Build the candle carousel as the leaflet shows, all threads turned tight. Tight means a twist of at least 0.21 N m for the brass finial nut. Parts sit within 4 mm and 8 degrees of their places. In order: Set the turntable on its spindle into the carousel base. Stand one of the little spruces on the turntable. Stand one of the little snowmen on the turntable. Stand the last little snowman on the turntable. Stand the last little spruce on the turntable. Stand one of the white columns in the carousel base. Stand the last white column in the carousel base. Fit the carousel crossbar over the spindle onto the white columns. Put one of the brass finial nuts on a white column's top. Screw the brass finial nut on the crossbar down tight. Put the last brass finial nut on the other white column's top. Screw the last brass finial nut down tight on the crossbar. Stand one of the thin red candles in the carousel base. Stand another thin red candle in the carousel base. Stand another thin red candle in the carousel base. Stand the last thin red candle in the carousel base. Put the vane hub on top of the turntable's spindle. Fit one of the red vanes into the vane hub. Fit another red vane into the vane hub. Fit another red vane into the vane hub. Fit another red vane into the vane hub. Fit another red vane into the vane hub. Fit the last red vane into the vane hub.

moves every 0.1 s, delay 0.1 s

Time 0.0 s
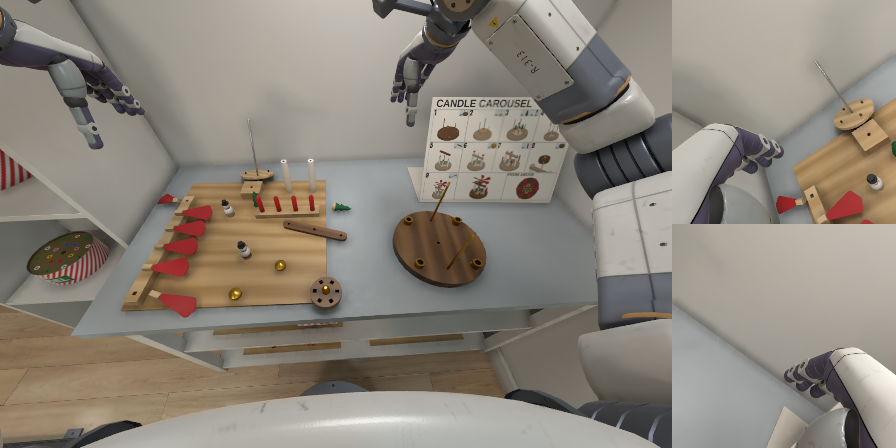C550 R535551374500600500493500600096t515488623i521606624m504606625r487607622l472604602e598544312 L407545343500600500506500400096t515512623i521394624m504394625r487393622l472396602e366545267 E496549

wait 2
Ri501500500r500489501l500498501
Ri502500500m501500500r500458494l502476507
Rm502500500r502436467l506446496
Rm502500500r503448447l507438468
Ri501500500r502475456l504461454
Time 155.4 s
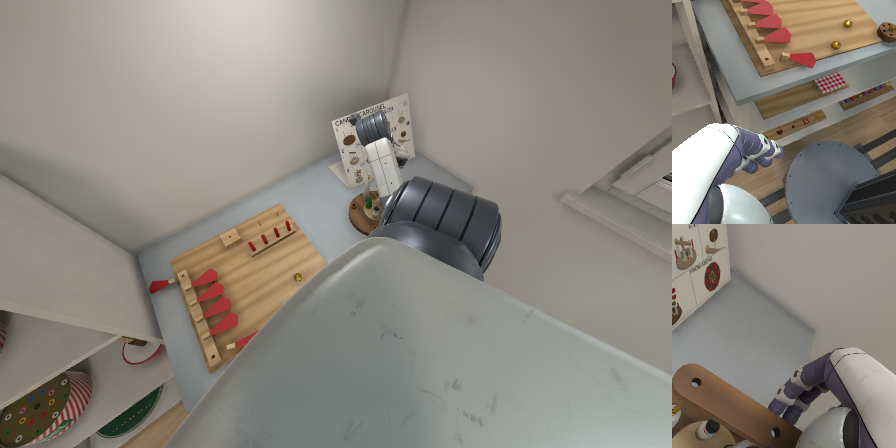C555 R542630396500600500583500556024t514527625i523565626m506565625r490543556l478542551e546626316 L434630174568574501541463417096t515512623i521394624m504394625r487393622l472396602e480589111 E442555

R501504499
R501509499501501500500e503502494
R501511499
R500509500
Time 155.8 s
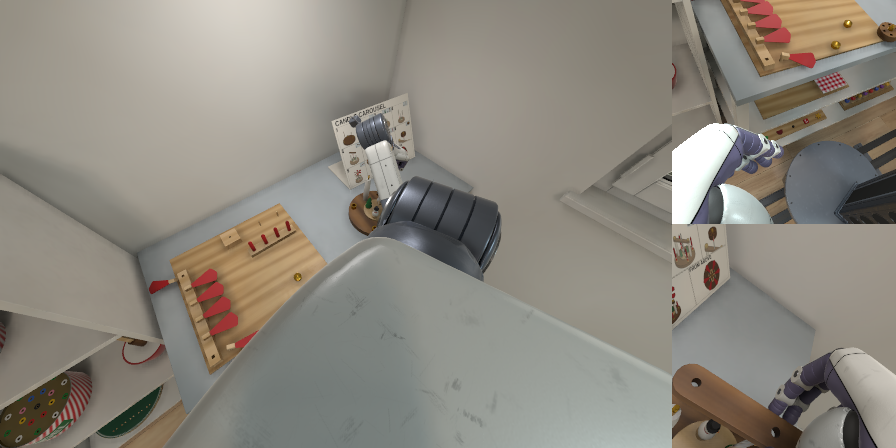C555 R542632396500600501583499556024t514527625i523565626m506565625r490543556l478542551e546627315 L434630174568574501541463417096t515512623i521394624m504394625r487393622l472396602e480589111 E442555

R500508500
R500509500
R500510500
R500510500
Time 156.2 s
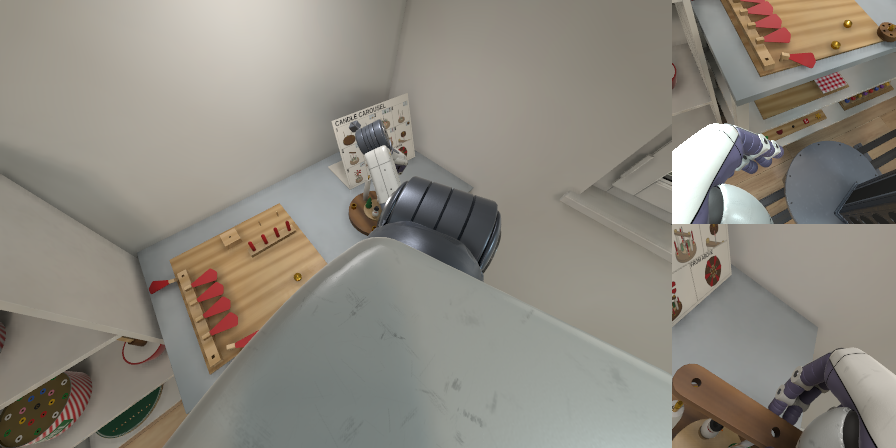C555 R542636396500600501583499555024t514527625i523565626m506565625r490543556l478542551e546627313 L434630174568574501541463417096t515512623i521394624m504394625r487393622l472396602e480589111 E442555

R500507500
hold
hold
hold
R500505500500500501500
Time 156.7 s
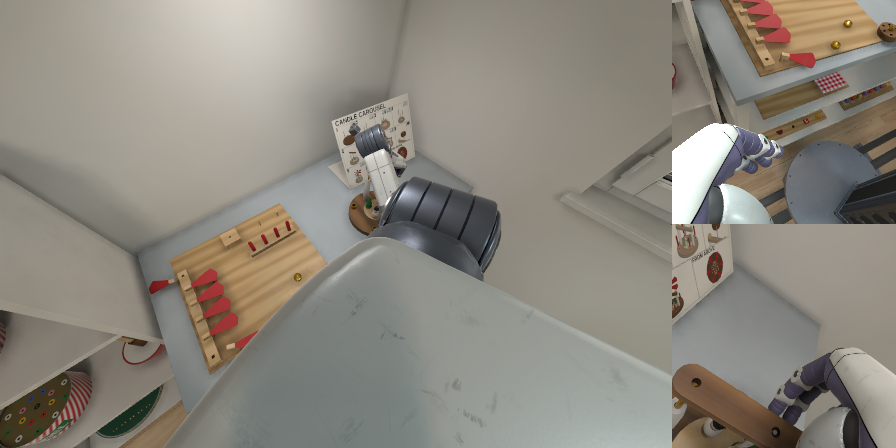C555 R542638396500600501583499555024t514527625i523565626m506565625r490543556l478542551e546628311 L434630174568574501541463417096t515512623i521394624m504394625r487393622l472396602e480589111 E442555

R500511500501500501500
R500515500
R500514500
R500509499
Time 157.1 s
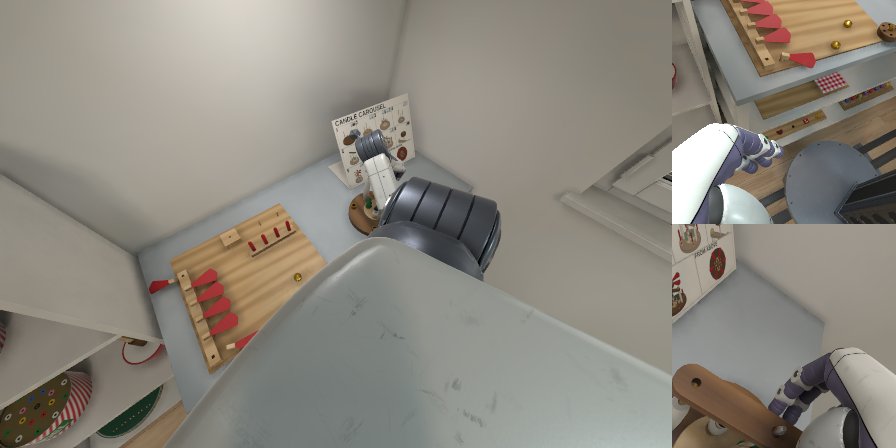C555 R542643396499600502583500555024t514527625i523565626m506565625r490543556l478542551e546629309 L434630174568574501541463417096t515512623i521394624m504394625r487393622l472396602e480589111 E442555

hold
hold
hold
R500501501500500501500
R500502501
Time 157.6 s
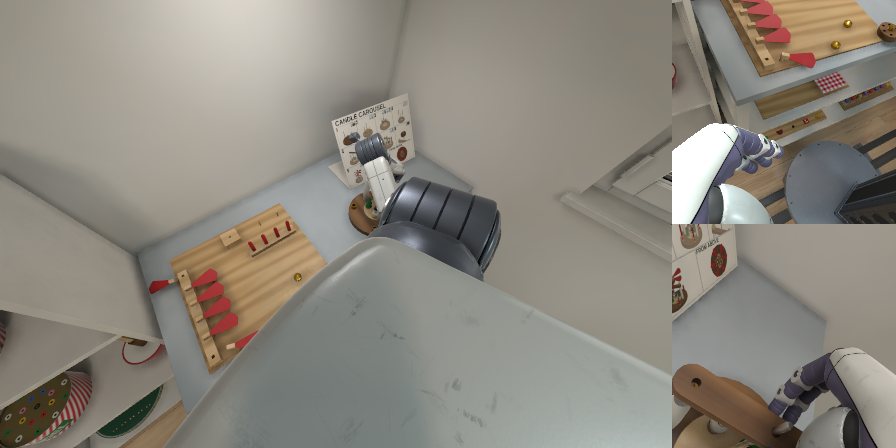C555 R542644396499600502583500555024t514527625i523565626m506565625r490543556l478542551e546629308 L434630174568574501541463417096t515512623i521394624m504394625r487393622l472396602e480589111 E442555

R500503501500501501500
R500503500
R500503500
R500503500
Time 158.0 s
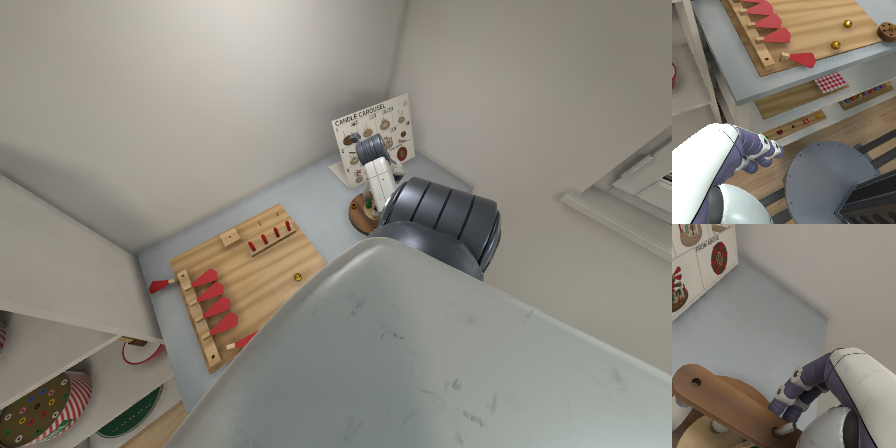C555 R542646396498600502584501555024t514527625i523565626m506565625r490543556l478542551e545630308 L434630174568574501541463417096t515512623i521394624m504394625r487393622l472396602e480589111 E442555

R500505500
R500506500
R500504500
hold
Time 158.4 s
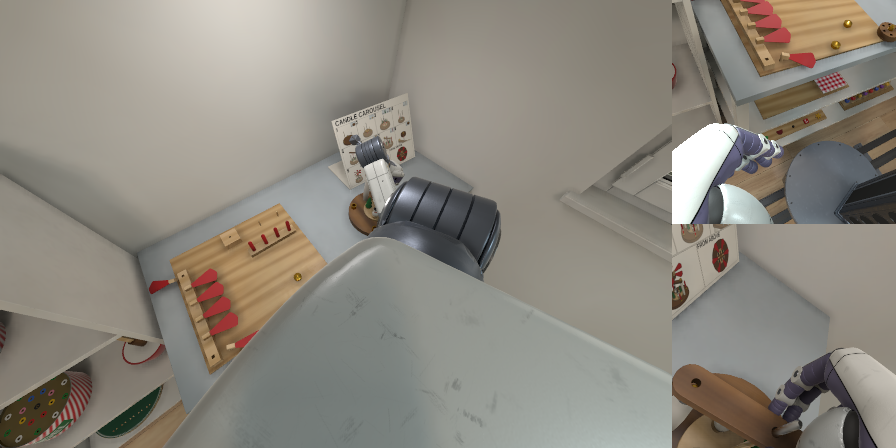C555 R542648396498600502584501555024t514527625i523565626m506565625r490543556l478542551e545630307 L434630174568574501541463417096t515512623i521394624m504394625r487393622l472396602e480589111 E442555

R500500500
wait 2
R500503500
R500506500
R500508500500500501500
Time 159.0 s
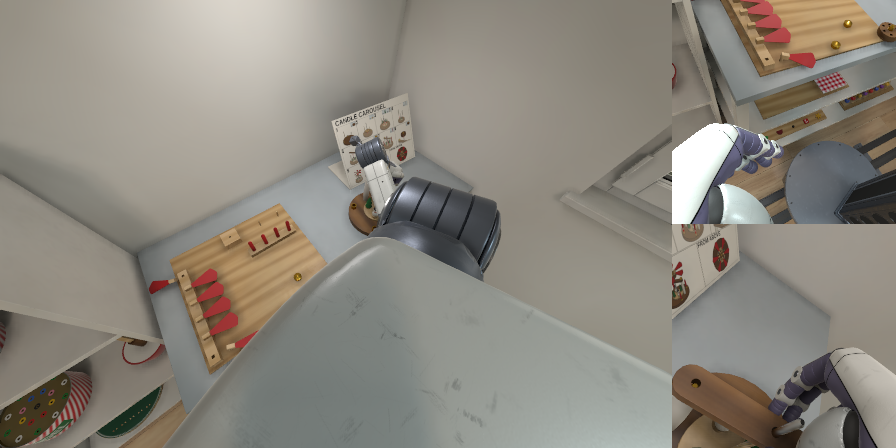C555 R542649396498600502584501555024t514527625i523565626m506565625r490543556l478542551e545630307 L434630174568574501541463417096t515512623i521394624m504394625r487393622l472396602e480589111 E442555

R500507500
R500506500
hold
hold
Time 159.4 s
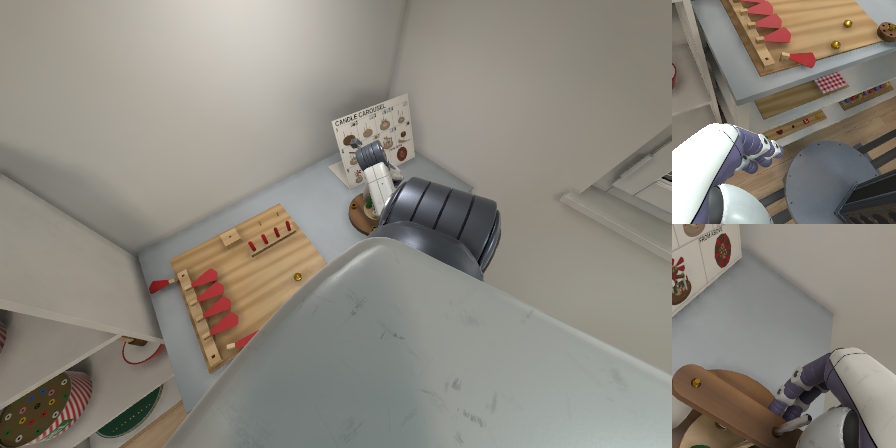C555 R542651396497600502584502555024t514526625i523565626m506565625r490543556l478542551e544630306 L434630174568574501541463417096t515512623i521394624m504394625r487393622l472396602e480589111 E442555

hold
hold
R500500500
R500502500501500500500t501508498i500496499m500497499
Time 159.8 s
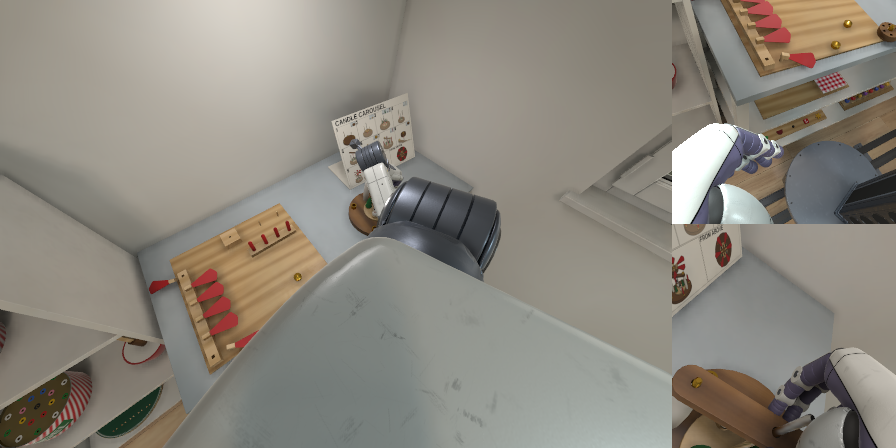C555 R542651396497600502584501555024t514526625i523565626m506565625r490543556l478542551e544630306 L434630174568574501541463417096t515512623i521394624m504394625r487393622l472396602e480589112 E442555

Rt500503500i500499500m500499500
R500501500t500499500i500501500m500501500
Rt500497500i500503500m500503500
Rt500495500i500505500m500505500
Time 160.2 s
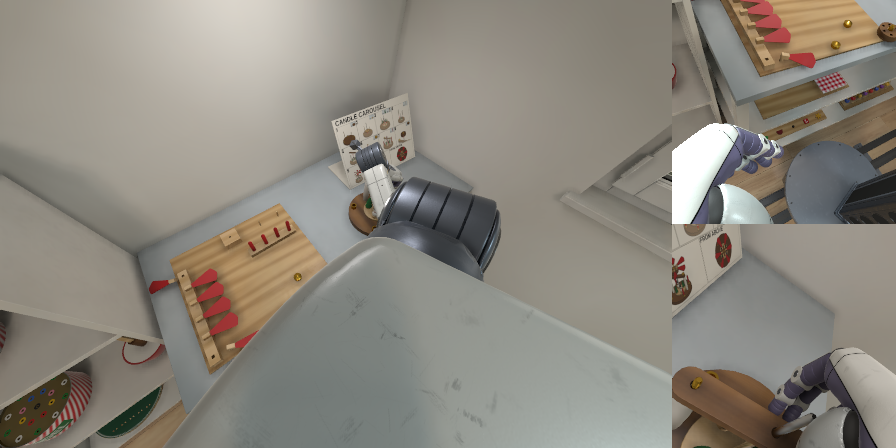C555 R542652396497600503584501555026t514525625i523566626m507566625r490543556l478542551e544631305 L434630174568574501541463417096t515512623i521394624m504394625r487393622l472396602e480589111 E442555

Rt501493499i500508500m500509500r500500503l500499504
Rt501495499m500506500r500499504l500499503
Rt501498499r500498507l501498506
Ri500501500r500499504l500499503
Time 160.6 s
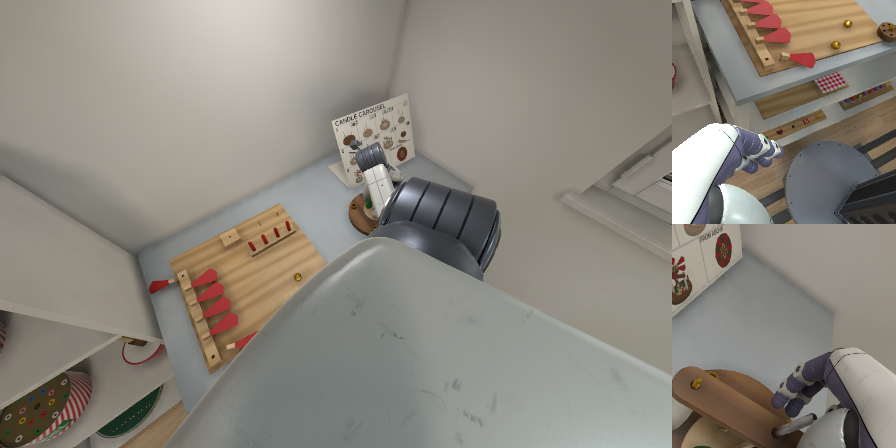C555 R542652396497600503584501555040t515519624i523574626m507574625r490542559l478541554e544631305 L434630174568574501541463417096t515512623i521394624m504394625r487393622l472396602e480589111 E442555

Rt500501500r500501503
R500498500r500500502l500500502
R500489500r500500502e505498503
R500478500t500499500i500501500m500501500
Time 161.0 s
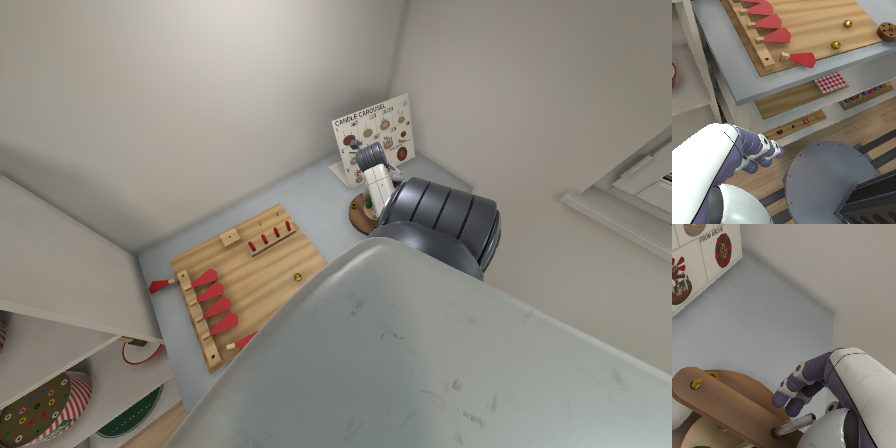C555 R542651396497600503584501555040t515519624i523574626m507574625r490541564l478540557e544631305 L434630174568574501541463417096t515512623i521394624m504394625r487393622l472396602e480589111 E442555

R500470500500499500500r500500501l501500501
R499465499r500499501l501500501
R494464495500495500500
R488466489500491500500r500499501l500500501
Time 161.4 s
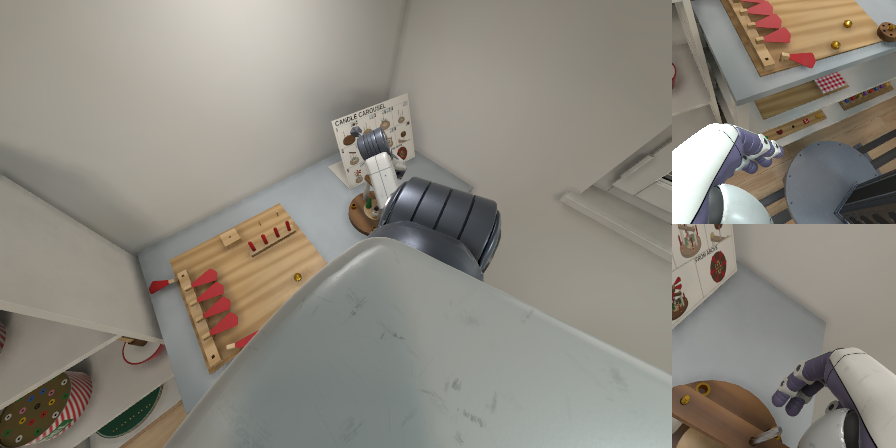C555 R542638396497600503583501556041t515518624i523575626m507575625r490541565l479539559e546629309 L434630174568574501541463417096t515512623i521394624m504394625r487393622l472396602e480589111 E442555

R477479478500486500500e506500493
R467494469499482500500e507505479
R460511462499476500500e509508465
R457521459499470499500
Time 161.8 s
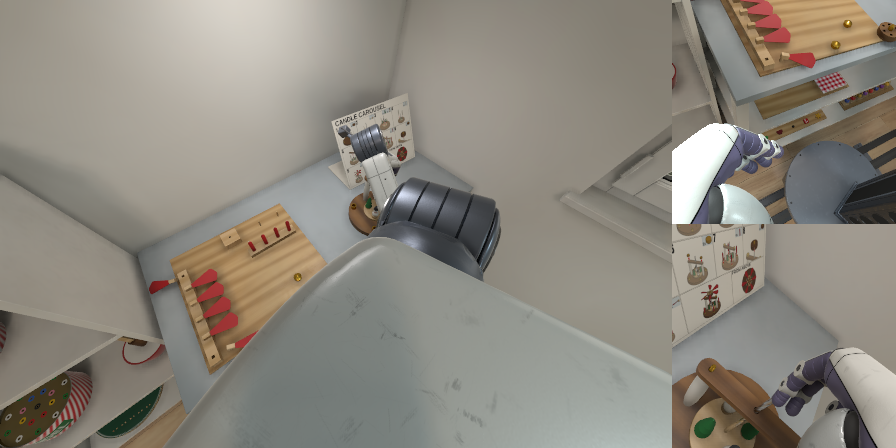C555 R529633384497600502565501576041t515518624i523575626m507575625r490540566l478539559e549630303 L434630174568574501541463417096t515512623i521394624m504394625r487393622l472396602e480589111 E442555

R456528458499466499500
R456530459500464500500e526497455
R457532460500462500500e536489464
R457533460500461500500e537485472
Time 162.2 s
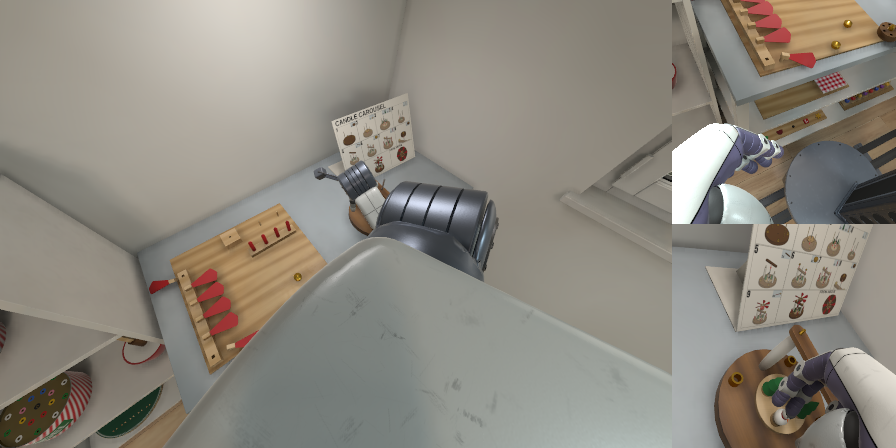C555 R511644367498600500520500598041t515518624i523575626m507575625r490540566l478539559e559629286 L434630174568574501541463417096t515512623i521394624m504394625r487393622l472396602e480589112 E442555

R458533460499461500500e532484480
R457533460499461500500e527485489
R456533460500461500500e523487498
R457532460500463500500e516490507
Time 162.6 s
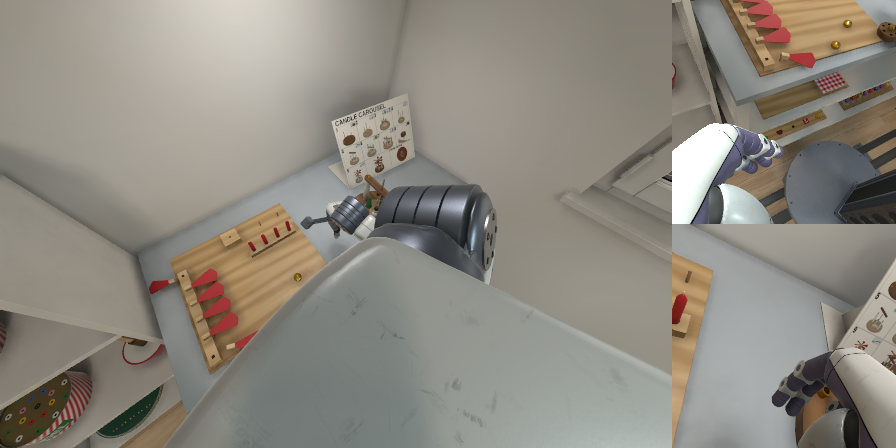C555 R495656352500600499471501596041t515518624i523575626m507575625r490540566l478539559e568624281 L434630174568574501541463417096t515512623i521394624m504394625r487393622l472396602e480589111 E442555

R456530459500467500500e508495511
R456528459500470501500e499500514
R457523461500475501500
R461518464500480500500
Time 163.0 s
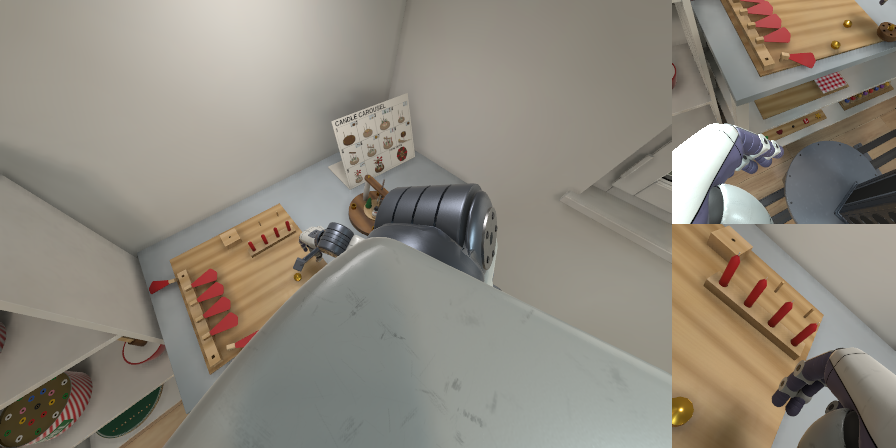C555 R478668335500600499432501573041t515518624i523575626m507575625r490540566l478539559e571622284 L434630174568574501541463417096t515512623i521394624m504394625r487393622l472396602e480588111 E442555

R469511472501486500500
R479506481500492501500
R489502490
R496501497500499500500
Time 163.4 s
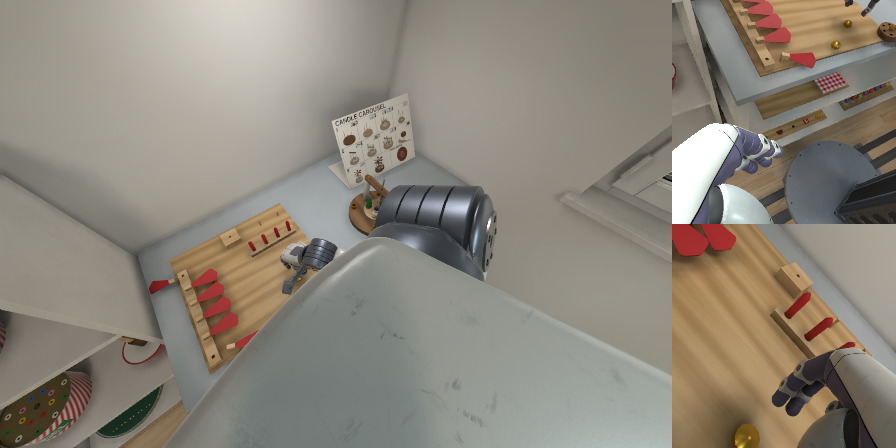C555 R466672324500600500420500560041t515518624i523575626m507575625r490540566l478539559e566626286 L434630174568574501541463417096t515512623i521394624m504394625r487393622l472396602e480589111 E442555

hold
hold
hold
R501509501
R501518501
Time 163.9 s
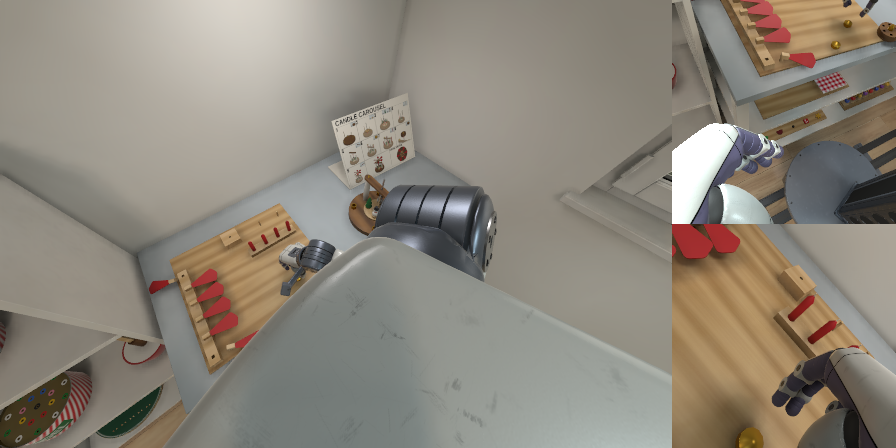C555 R466672324500600500420500560041t515518624i523575626m507575625r490540566l478539559e565626286 L434630174568574501541463417096t515512623i521394624m504394625r487393622l472396602e480589111 E442555

R501524500
R501524500
R501520500
R500514500
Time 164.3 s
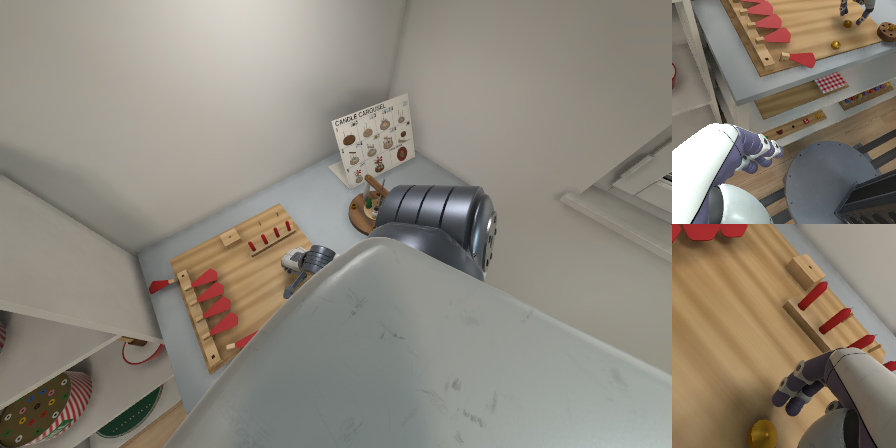C555 R466681324500600500420500560041t515518624i523575626m507575625r490540566l478539559e565626285 L434630174568574501541463417096t515512623i521394624m504394625r487393622l472396602e480589111 E442555

R500507500
R500503500
hold
Rt500505500i500494500m500495500
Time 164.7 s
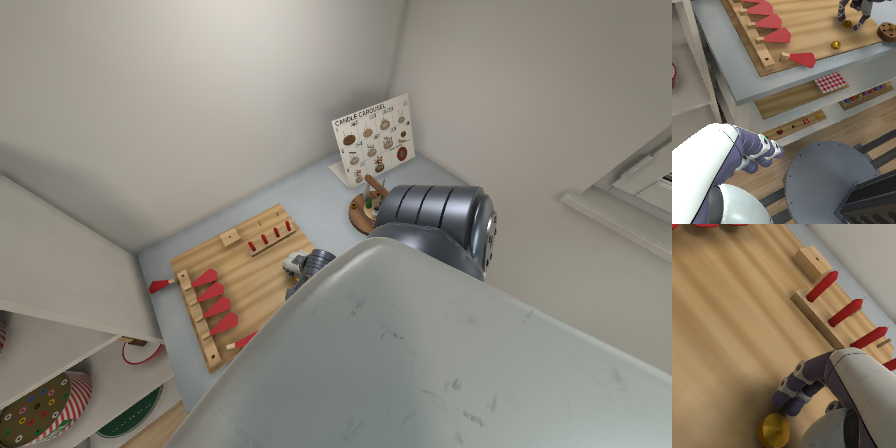C555 R466684324500600500420500560041t515518624i523575626m507575625r490540566l478539559e564627284 L434630174568574501541463417096t515512623i521394624m504394625r487393622l472396602e480589111 E442555

hold
Ri500494500m500495500
Rt500504500i500494500m500495500
Ri500494500m500495500
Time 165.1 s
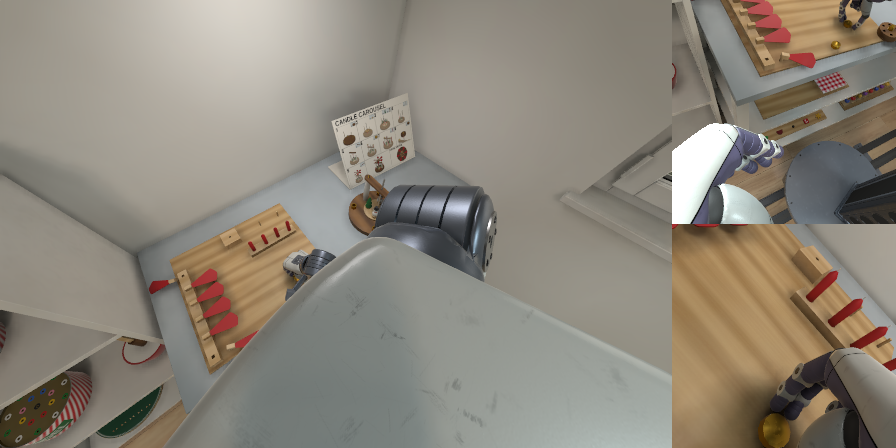C555 R466684324500600500420500560032t515523624i523569626m507570625r490540566l478539559e564627284 L434630174568574501541463417096t515512623i521394624m504394625r487393622l472396602e480589111 E442555

Rt500504500i500494500m500495500
Rt500504500i500493499m500495500
Rt500499500i500498499m500495500
Rt500499500m500495500
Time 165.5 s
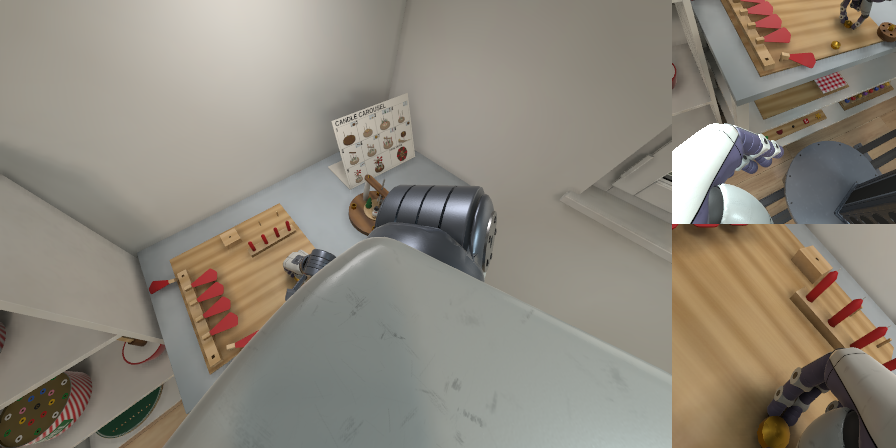C555 R466684324500600500420500560023t515525625i524563626m507564625r490540566l478539559e564627284 L434630174568574501541463417096t515512623i521394624m504394625r487393622l472396602e480589111 E442555

Rt501504499i500498499m500499499
Rt501510498i500496499m500499499r500500499l501500499
Rr500500497l501500497
Ri499496499
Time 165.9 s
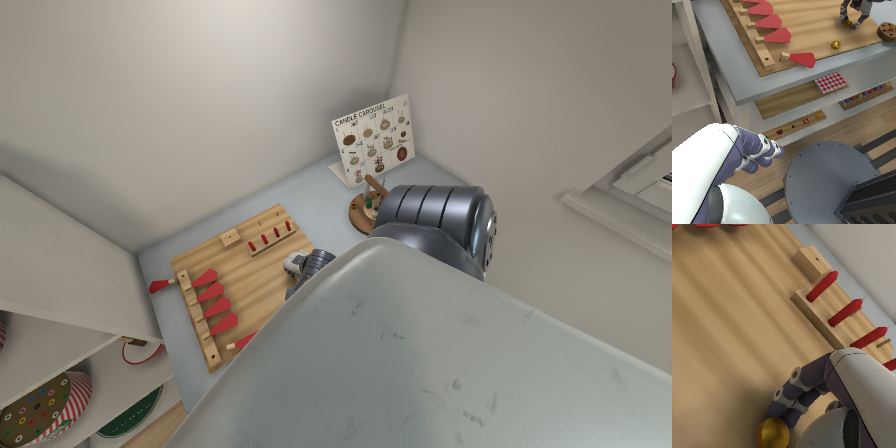C555 R466684324500600500420500560022t515526624i524563625m507563625r490540565l479539559e564627284 L434630174568574501541463417096t515512623i521394624m504394625r487393622l472396602e480589111 E442555

Rt500506499i499495499r500500497
Rr500500497l500500498
Rl500500498
hold
